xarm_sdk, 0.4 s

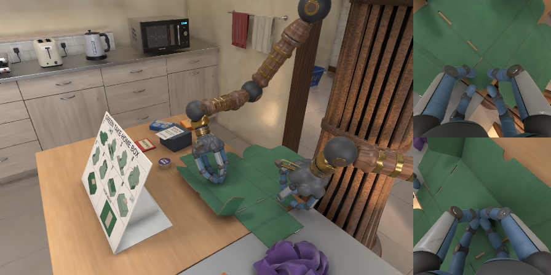R 621 -136 816, 0 55 -83, 1 -83 -55, 2, tips 0 -17 178, 12 -6 177, 0 4 172, -12 -6 177. L 478 97 841, 0 -47 -88, 1 -88 47, 44, tips 0 30 179, 30 -1 179, 1 -34 181, -30 0 178. Base. Camera 1096 554 1487, -46 -74 -50, -85 53 -1
right.set_servo_cartesian([620.9, -135.9, 815.8, -146.4, -0.3, 0.2])
right.set_gripper_position(8)
right.move_thumb(0.0, -17.3, 177.9)
right.move_index(12.2, -5.9, 176.6)
right.move_middle(0.3, 4.1, 171.6)
right.move_ring(-11.6, -5.9, 176.6)
left.set_servo_cartesian([478.4, 97.4, 841.3, 151.9, 0.1, 0.7])
left.set_gripper_position(192)
left.move_thumb(0.0, 29.6, 178.7)
left.move_index(29.8, -0.5, 178.6)
left.move_middle(0.6, -34.1, 180.6)
left.move_ring(-30.2, -0.1, 178.3)
base.move(0.0, 0.0, 0.0)

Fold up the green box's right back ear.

right.set_servo_cartesian([621.0, -133.7, 806.6, -146.3, -0.2, 0.1])
right.set_gripper_position(31)
right.move_thumb(0.0, -14.8, 176.2)
right.move_index(11.8, -1.9, 176.9)
right.move_middle(1.2, 12.1, 175.7)
right.move_ring(-11.1, -2.0, 177.3)
left.set_servo_cartesian([479.2, 77.2, 880.0, 146.9, 0.3, 0.8])
left.set_gripper_position(168)
left.move_thumb(0.0, 29.9, 178.4)
left.move_index(29.9, -0.4, 178.5)
left.move_middle(0.1, -27.8, 178.0)
left.move_ring(-30.8, -0.2, 178.3)
base.move(0.0, 0.1, 0.0)
